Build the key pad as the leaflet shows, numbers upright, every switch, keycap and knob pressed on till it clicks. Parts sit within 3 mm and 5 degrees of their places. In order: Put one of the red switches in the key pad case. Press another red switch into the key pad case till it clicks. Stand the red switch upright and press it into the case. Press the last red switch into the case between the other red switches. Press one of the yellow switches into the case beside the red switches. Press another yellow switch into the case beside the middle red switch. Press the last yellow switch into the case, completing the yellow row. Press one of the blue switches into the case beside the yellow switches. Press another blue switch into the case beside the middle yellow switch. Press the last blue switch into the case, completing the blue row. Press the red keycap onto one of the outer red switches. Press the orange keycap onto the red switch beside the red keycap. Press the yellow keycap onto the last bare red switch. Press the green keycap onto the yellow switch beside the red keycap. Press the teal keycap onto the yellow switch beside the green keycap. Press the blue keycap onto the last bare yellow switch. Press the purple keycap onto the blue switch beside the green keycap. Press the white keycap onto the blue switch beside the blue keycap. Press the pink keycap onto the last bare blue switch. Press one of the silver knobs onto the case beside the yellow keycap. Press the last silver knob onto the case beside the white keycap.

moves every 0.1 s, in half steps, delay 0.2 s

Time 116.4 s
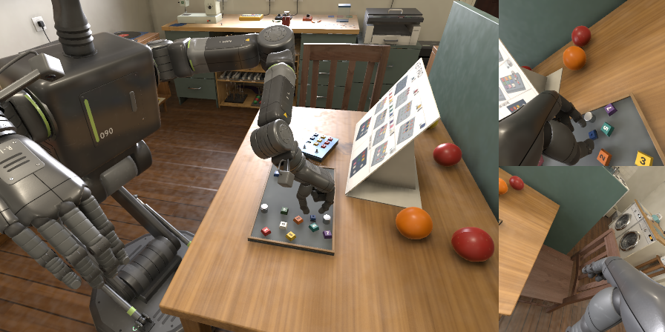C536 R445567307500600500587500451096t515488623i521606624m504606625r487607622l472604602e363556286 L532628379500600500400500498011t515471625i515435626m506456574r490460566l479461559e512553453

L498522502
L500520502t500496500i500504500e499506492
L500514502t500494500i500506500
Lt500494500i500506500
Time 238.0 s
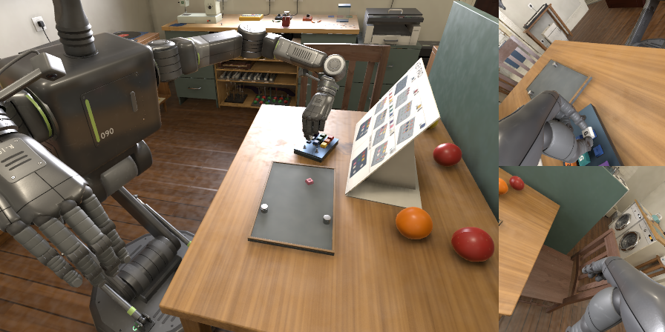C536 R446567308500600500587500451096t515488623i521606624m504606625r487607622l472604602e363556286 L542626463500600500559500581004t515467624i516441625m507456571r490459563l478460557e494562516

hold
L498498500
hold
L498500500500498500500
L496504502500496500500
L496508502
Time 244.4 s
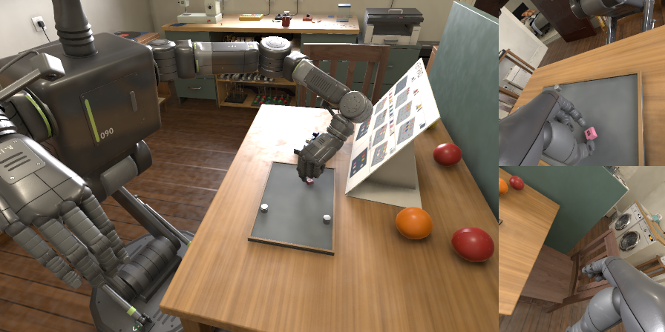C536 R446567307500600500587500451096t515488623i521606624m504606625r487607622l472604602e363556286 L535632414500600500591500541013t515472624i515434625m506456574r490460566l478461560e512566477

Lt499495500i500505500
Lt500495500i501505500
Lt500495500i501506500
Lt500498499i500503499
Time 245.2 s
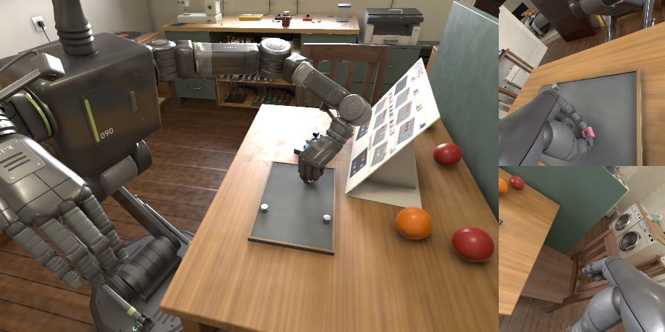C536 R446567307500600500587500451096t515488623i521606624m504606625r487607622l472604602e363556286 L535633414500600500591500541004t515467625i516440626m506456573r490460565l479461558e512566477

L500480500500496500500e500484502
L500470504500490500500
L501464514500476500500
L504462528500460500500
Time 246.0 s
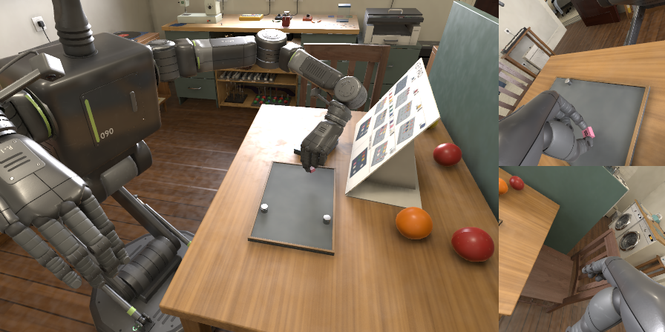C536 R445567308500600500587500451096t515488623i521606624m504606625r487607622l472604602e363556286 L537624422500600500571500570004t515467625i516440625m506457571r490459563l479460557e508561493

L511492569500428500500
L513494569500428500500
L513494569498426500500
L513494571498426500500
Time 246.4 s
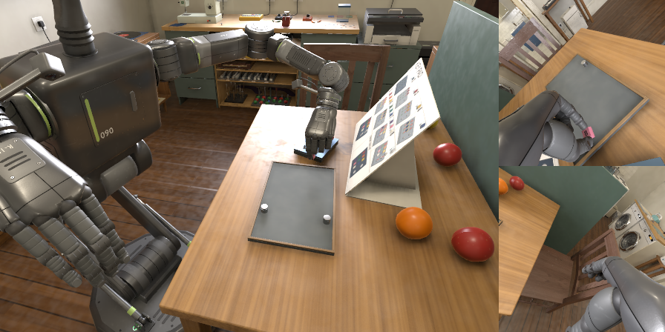C536 R445567308500600500587500451096t515488623i521606624m504606625r487607622l472604602e363556286 L539623435500600500531500595004t515467625i516440625m506457571r490459563l479460557e498560511

L511496569500428500500
L511498571502428500500
L511498569500428500500
L511498569500428498500
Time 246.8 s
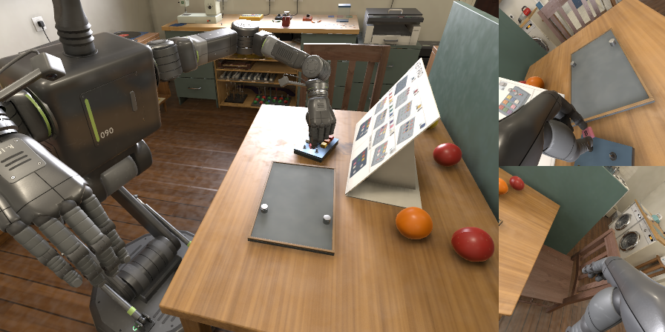C536 R446566308500600500587500451096t515488623i521606624m504606625r487607622l472604602e363556286 L542622448500600500483500599004t515467625i516440625m506457571r490459563l479460557e486560525

L511498567500428500500
L513498567500428500500
L512500561500434500500
L510502551500444500500
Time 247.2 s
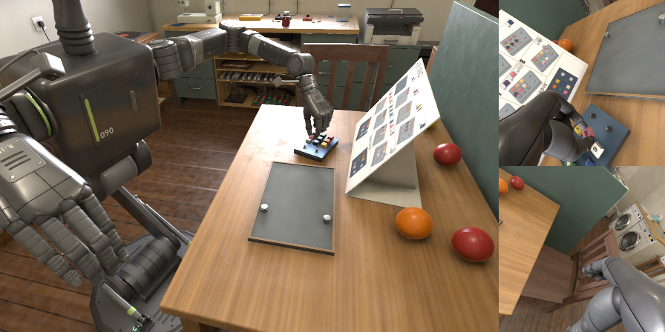C536 R445566308500600500587500451096t515488623i521606624m504606625r487607622l472604602e363556286 L544622462500600500440500580004t515467625i516440625m506457571r490459563l479460557e474562533

L504512534500462500500
L501520518500478500500t501497499l500500499
L500516506
L500506502502498500500
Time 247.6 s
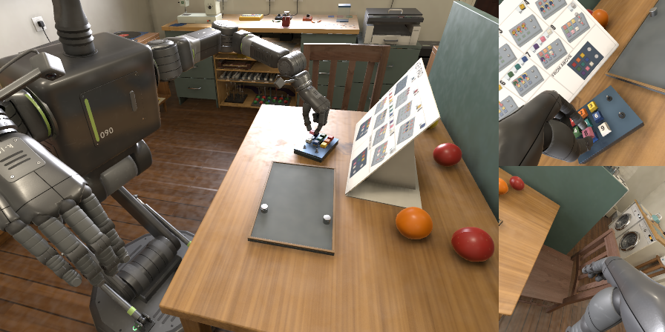C536 R445566308500600500587500451096t515488623i521606624m504606625r487607622l472604602e363556286 L545624469500600499420501560004t515467625i516440625m506457571r490459563l478460557e470562536

hold
hold
hold
hold
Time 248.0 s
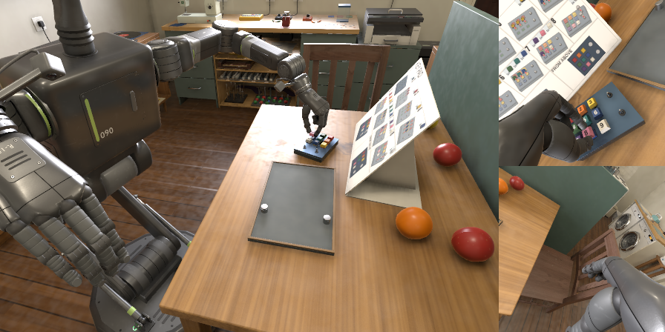C536 R445566308500600500587500451096t515488623i521606624m504606625r487607622l472604602e363556286 L546625469500600500419500559003t515467624i516440626m506457571r490459563l478460557e470562536

hold
L500498498
hold
L500498498
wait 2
L500502500
L500506500500502500500
L500510500
L498510500
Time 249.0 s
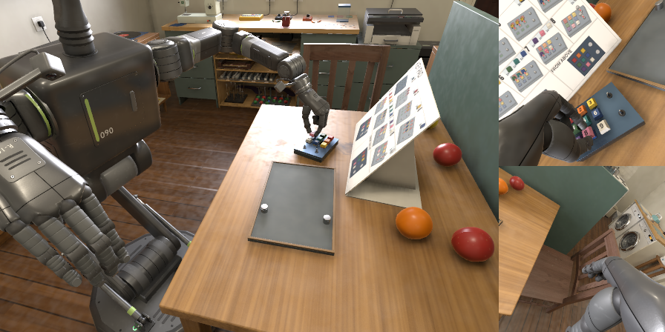C536 R445566308500600500587500451096t515488623i521606624m504606625r487607622l472604602e363556286 L546626469500600500419500559003t515467624i516440626m506457571r490459563l478460557e470562536

hold
hold
hold
Lt500498500
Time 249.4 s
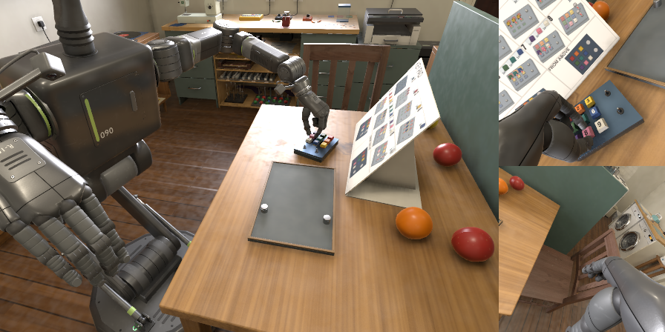C536 R445566308500600500587500451096t515488623i521606624m504606625r487607622l472604602e363556286 L546628469500600500420500560003t516467624i516440626m506457571r490459563l478460557e470562536

Lt500499500i500501500
L500498498t500501500i500499500
Lt500501500i500498500
Lt500502500i500497500
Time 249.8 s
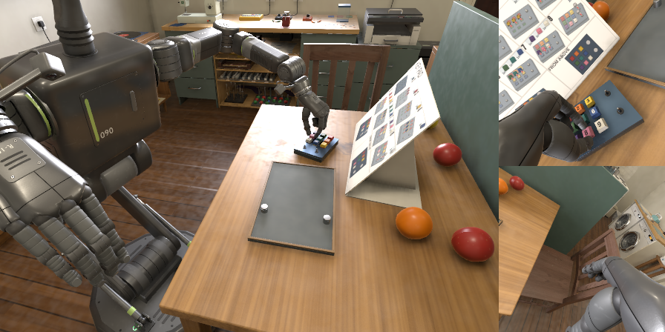C536 R445566308500600500587500451096t515488623i521606624m504606625r487607622l472604602e363556286 L546628469500600500420500560004t515467625i515440626m506457571r490459563l478460557e470562536

hold
hold
hold
L500496500i499497501
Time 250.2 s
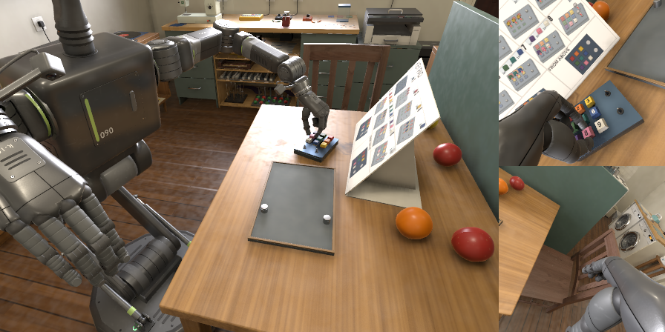C536 R445566308500600500587500451096t515488623i521606624m504606625r487607622l472604602e363556286 L546628469500600500420500560006t515469625i516439625m506457571r490459563l478460557e470562536

L500488500i499496501
L500480500t500496500i499498500m500500503r500501503l501501503
L500480498t500494500
Li500501500
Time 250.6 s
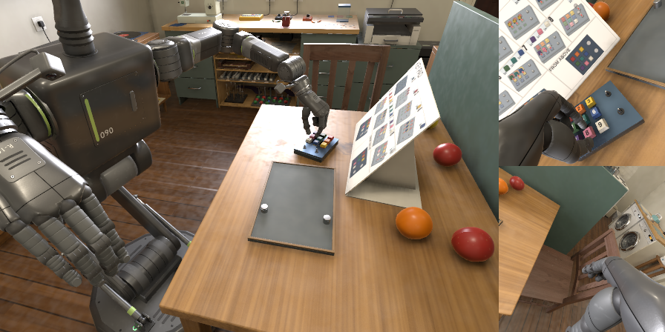C536 R445566308500600500587500451096t515488623i521606624m504606625r487607622l472604602e363556286 L546626469500600500420500560007t515468625i515437626m506457572r490459563l478460557e470562536

Lt500494500l500500501
Lt500495500
Lt500495500
Lt500498499i501504499
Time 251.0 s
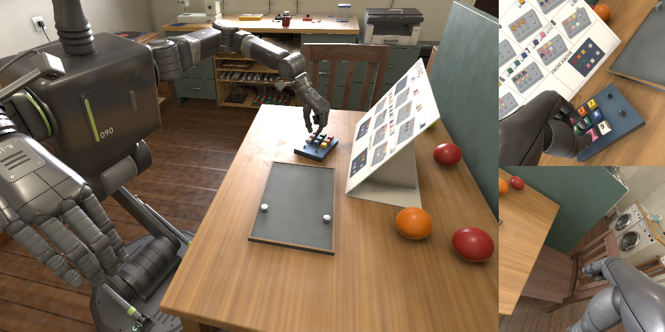C536 R445566308500600500587500451096t515488623i521606624m504606625r487607622l472604602e363556286 L546625469500600500420500560000t515461625i515438626m506457574r490460566l479461560e470562536

Lt500494498i501509498m500500499r500500499l500500499
Lt500498500i501506500m500499500r500500501l501500500
hold
Li500503501m500500501r500500501
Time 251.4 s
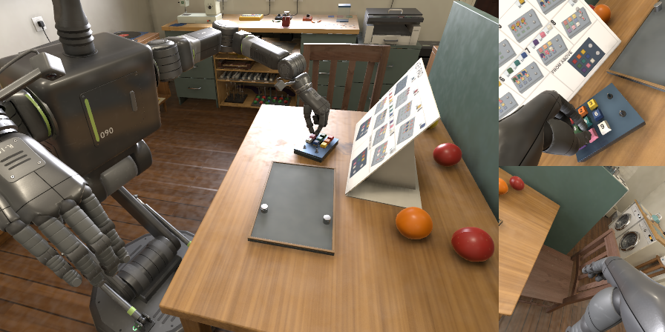C536 R445566308500600500587500451096t515488623i521606624m504606625r487607622l472604602e363556286 L546625469500600500420500560000t516457624i516444625m507457574r490460566l479461559e470562536

Li501506500
L498500500498500498500t500497499i501504499r500500499
L494504502493500492500t500492497i501509497m500500498r500500498l500499498
L492506505493500492500t500495498i500504498m500500497r500500497l500500497
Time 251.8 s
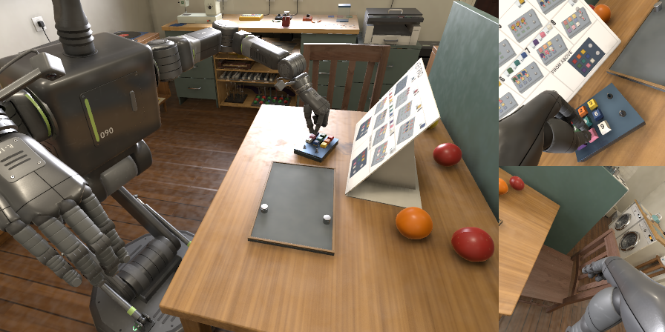C536 R445566308500600500587500451096t515488623i521606624m504606625r487607622l472604602e363556286 L546625469500600500420501560000t515458625i517446626m507457575r490460566l479461560e470562536

L494506504t500495499i500502499m500500497r500500497l500500498
L498504502t500498499i500499500m500500499r500500499
L500506500m500500501r500500501l500500501
L500504500r500500502l500500502
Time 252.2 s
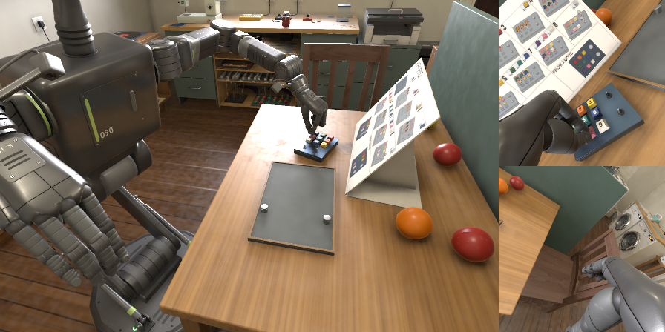C536 R445566308500600500587500451096t515488623i521606624m504606625r487607622l472604602e363556286 L545626470504600497420505560000t515460625i517449625m507457572r490460563l479461557e468562537

Lm500500502
Lt500496499
Li500501500
hold
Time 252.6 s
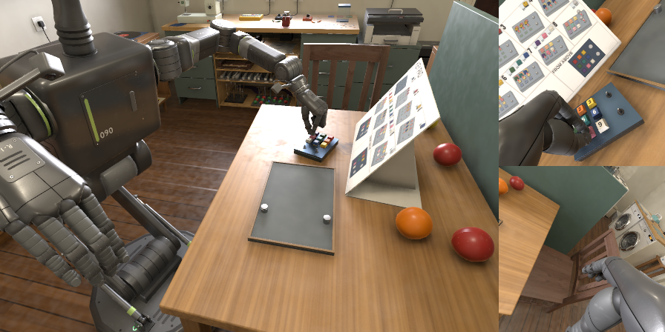C536 R445566308500600500587500451096t515488623i521606624m504606625r487607622l472604602e363556286 L545626470504600496420505560000t515461625i517449625m507457574r490460565l479461559e468562537

L500504502500502500500t500495499
L500504502500508500500t501492498i501505498m500500498r500499499l500500499
L500504502502514500500m500500497r500499498l500499498
L500504500502512500500m500500497r500500497
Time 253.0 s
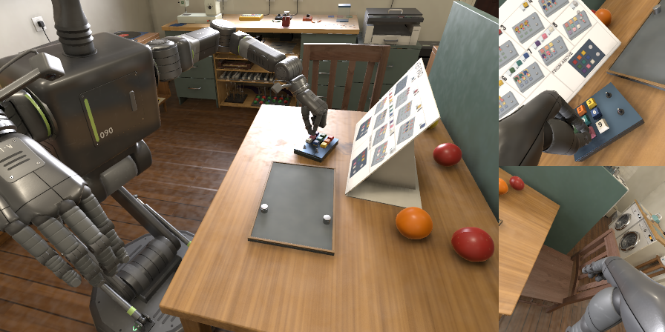C536 R445566308500600500587500451096t515488623i521606624m504606625r487607622l472604602e363556286 L545626470504600496421506561000t515460625i517448626m507457574r490460565l479461559e468562537

L500504500m500500497r500500497l501499498
Ll501500498
Lm500500498r500499498
Ll500500499
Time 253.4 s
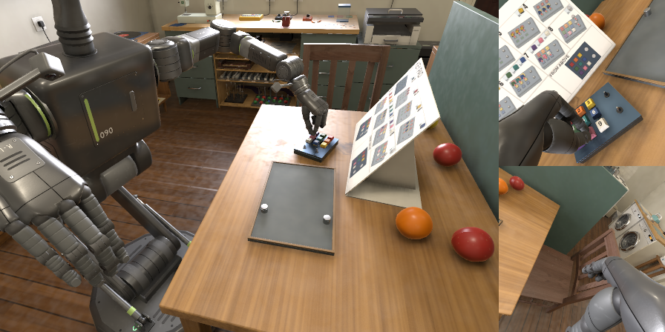C536 R445566308500600500587500451096t515488623i521606624m504606625r487607622l472604602e363556286 L545626470505600496424506565000t515459625i517448626m507456570r490459562l479460556e468562537

L498504502498502498500
L496504504491504491500
L494506504489504487500
L496508504
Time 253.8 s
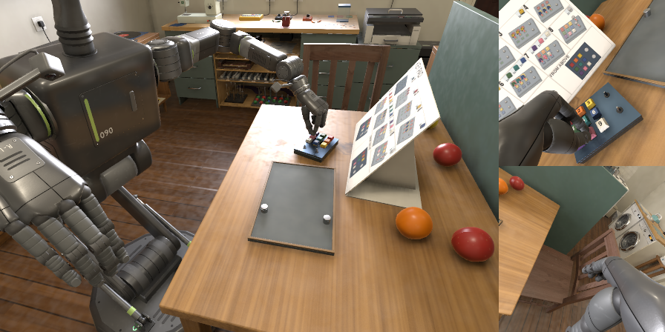C536 R445566308500600500587500451096t515488623i521606624m504606625r487607622l472604602e363556286 L545626470507600494425509566000t515459625i517448626m507456569r490459561l479460555e467562538

L498512502498502498500
L500516502
L500516502
hold
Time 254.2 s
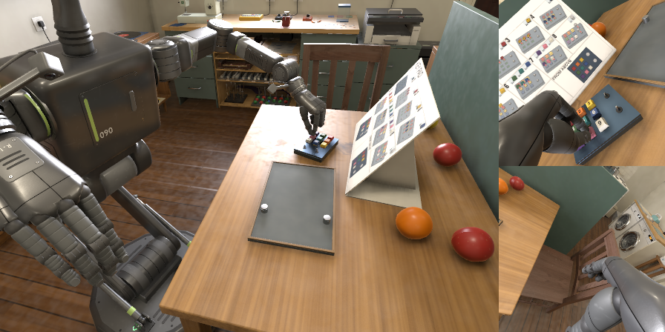C536 R445566308500600500587500451096t515488623i521606624m504606625r487607622l472604602e363556286 L545627470511599490427515566000t515458625i517448626m507456569r490459561l479460555e465562538

hold
L502500500
L502484494t500499499i500501499m500500501r500500501l500500501
L500470478502504502500t500508500i499492500m500500504r500501503l500501502
L499462456502510500500t500515500i498486500m500500505r500501505l500501504
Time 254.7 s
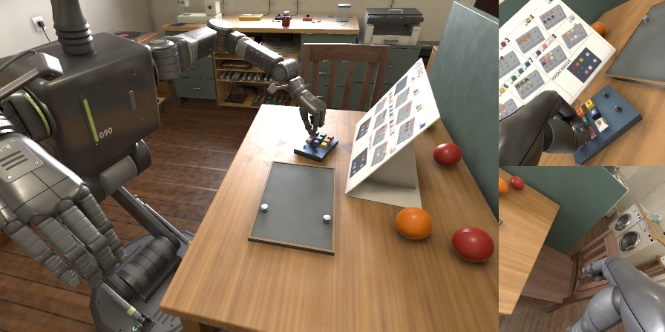C536 R445567308500600500587500451096t515488623i521606624m504606625r487607622l472604602e363556286 L545626470510599491427514566000t515458625i517447626m507456569r490459561l479460555e465562538

L494470420504520500500m500500504
L492482390506528502500
L493490368506534502500
L492494362506534502500
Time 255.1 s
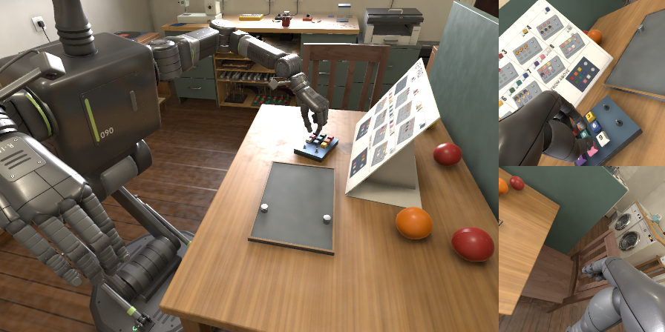C536 R445566308500600500587500451096t515488623i521606624m504606625r487607622l472604602e363556286 L545621460509599491433513573011t515472625i515435626m507456574r490460565l478461559e472562534

L492496360506536502500i500499500e595490423
L490498360506536502500e592490413
L492496362506534502500
L490500360506534504500
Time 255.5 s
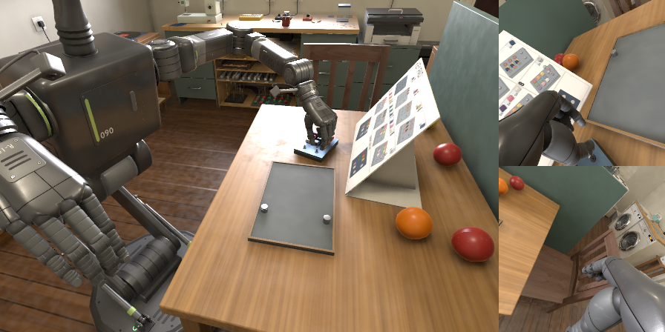C536 R446567308500600500587500451096t515488623i521606624m504606625r487607622l472604602e363556286 L543620434506600494451508587014t515473625i515433626m507456574r490460566l478461559e490560520

L490500362504534504500
L490502362504536502500
L490504362502536502500e555504374
L491508366504534502500
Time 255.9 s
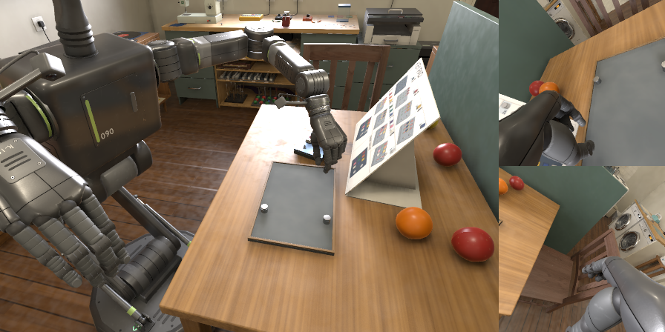C536 R446567308500600500587500451096t515488623i521606624m504606625r487607622l472604602e364556286 L542621407503600497472503596014t515473625i515433626m507456574r490460566l478461559e505561499

L492512380502530502500
L491522400502526502500
L496528438500518502500
L498532470500510500500
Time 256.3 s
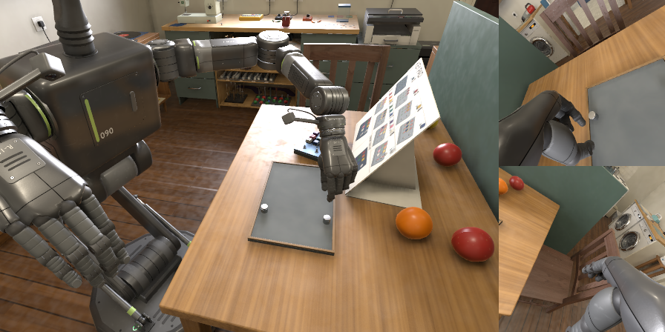C536 R445567307500600500587500451096t515488623i521606624m504606625r487607622l472604602e363556286 L540623382501600500494500600014t515473625i515433626m507456574r490460566l478461559e512564476

L500522494
hold
hold
L500498502500500500500
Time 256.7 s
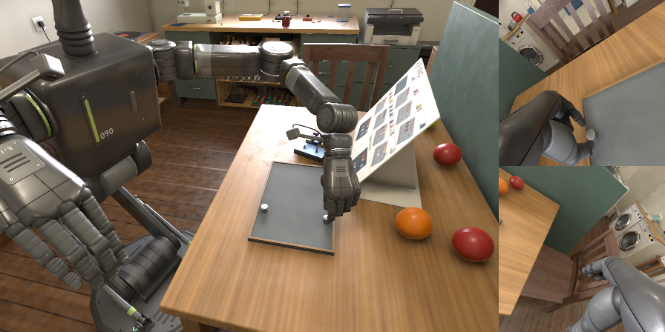C536 R445567307500600500587500451096t515488623i521606624m504606625r487607622l472604602e363556286 L540628376500600500500500600014t515473625i515433626m507456574r490460566l478461559e512567471

hold
hold
L498504502
L500512502
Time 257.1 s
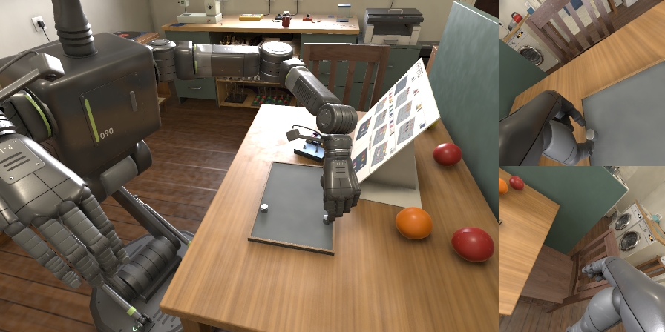C536 R445567307500600500587500451096t515488623i521606624m504606625r487607622l472604602e363556286 L540628376500600500500500600014t515473625i515433626m507456574r490460566l478461559e512567471

L500518502
L500518502t500496500i500504500
L498512502t500494500i500506500
Lt500494500i500506500
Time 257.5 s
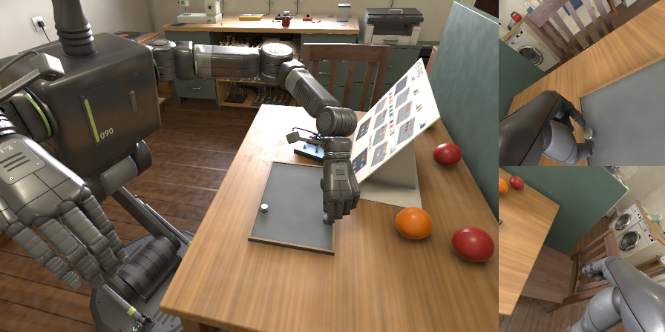C536 R445567307500600500587500451096t515488623i521606624m504606625r487607622l472604602e363556286 L540631376500600500500500600014t515473625i515433626m507456574r490460566l478461559e512569470

Lt500494500i501507500
Lt500499500i500503500
Lt500495498i501506498m500500499r500500499l500500499
Lm500500497r500500497l500500498
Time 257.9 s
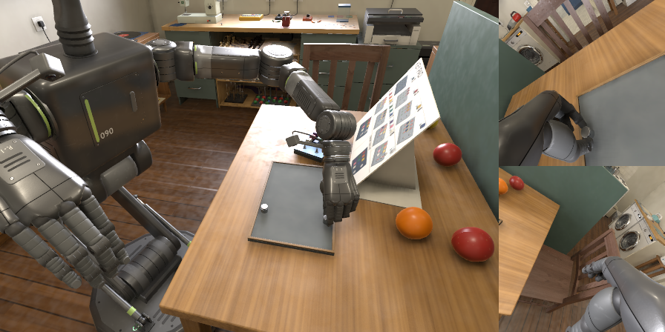C536 R445567307500600500587500451096t515488623i521606624m504606625r487607622l472604602e363556286 L540632376500600500500500600006t515468625i515439626m507457574r490460566l478461559e512569470

L500496502t501492498i501507498l501500497e500492498
L500490502m500500497r500500497
L500476502m500500497l501499498
L499464508r499499498
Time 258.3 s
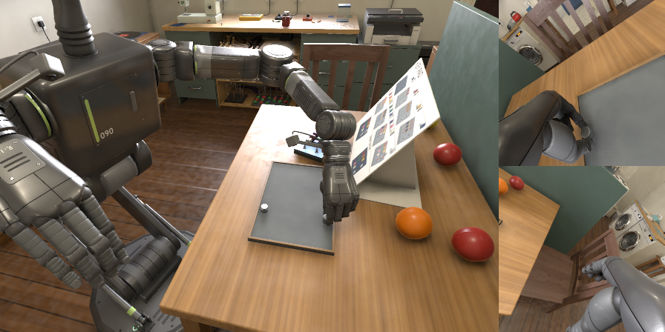C536 R446567307500600500587500451096t515488623i521606624m504606625r487607622l472604602e363556286 L540632376500600500500500600005t515468624i515440626m507456571r491460563l479461557e512568470

L503454536
L505454568
L509462604
L509474626e477488604
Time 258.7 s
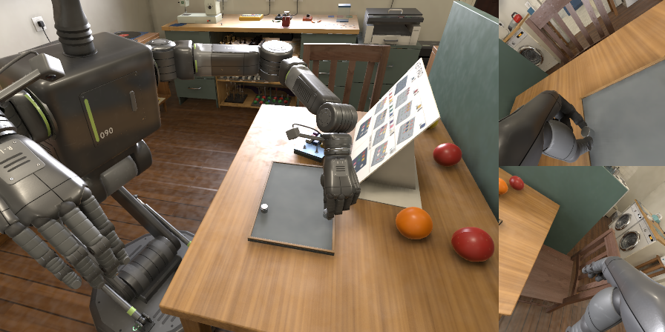C536 R445567307500600500587500451096t515488623i521606624m504606625r487607622l472604602e363556286 L540626380500600500500500600005t515467625i515439626m507456569r490459561l479460556e512565476

L512486638e468492609
L510492640e461496603
L512494638e455500597
L510496640e452500592
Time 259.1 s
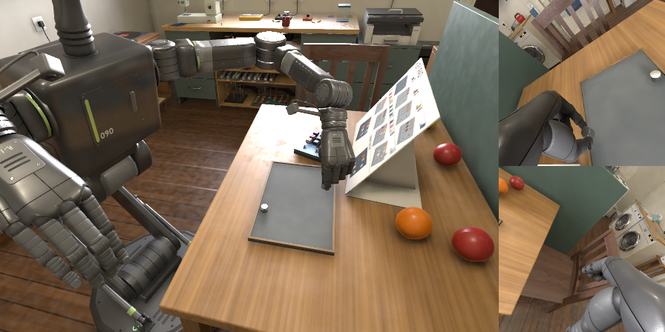C536 R445567308500600500587500451096t515488623i521606624m504606625r487607622l472604602e363556286 L542621403501600500500500600005t515467625i515439626m507456569r490459561l479460556e506563497

L512498638e450500582
L512500636
L511500622
L507504604
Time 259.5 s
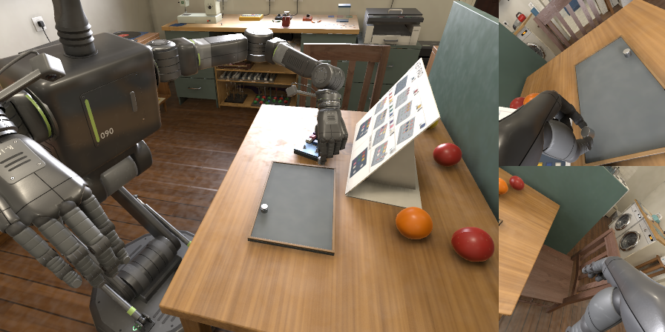C536 R446567308500600500587500451096t515488623i521606624m504606625r487607622l472604602e363555286 L545621429500600500500500600005t515467625i515439626m507456569r490459561l479460556e496563513

L505512570
L501520538
L499516514
L500506504
